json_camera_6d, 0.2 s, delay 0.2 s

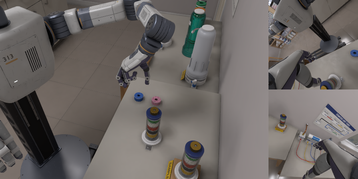R -277 105 447, -1 73 68, 81 40 -42, 96, tips 15 -12 123, 21 106 124, 4 106 125, -13 107 122, -28 104 102. L 6 -26 807, 15 82 55, 98 -7 -16, 65, tips 15 -7 124, 24 -87 125, 6 -87 125, -10 -40 66, -22 -39 59. Base. Camera 800, 1 -73 -68
{"right": {"position": [-0.277, 0.105, 0.447], "rotation": [0.581, -0.554, 0.596, 0.814, 0.401, -0.420], "gripper": 0.096, "thumb": [0.015, -0.012, 0.123], "index": [0.021, 0.106, 0.124], "middle": [0.004, 0.106, 0.125], "ring": [-0.013, 0.107, 0.122], "little": [-0.028, 0.104, 0.102]}, "left": {"position": [0.006, -0.026, 0.807], "rotation": [0.091, -0.567, 0.818, 0.984, -0.073, -0.160], "gripper": 0.065, "thumb": [0.015, -0.007, 0.124], "index": [0.024, -0.087, 0.125], "middle": [0.006, -0.087, 0.125], "ring": [-0.010, -0.040, 0.066], "little": [-0.022, -0.039, 0.059]}, "base": [0.000, 0.000, 0.000]}

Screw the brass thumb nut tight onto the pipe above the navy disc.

{"done": true}
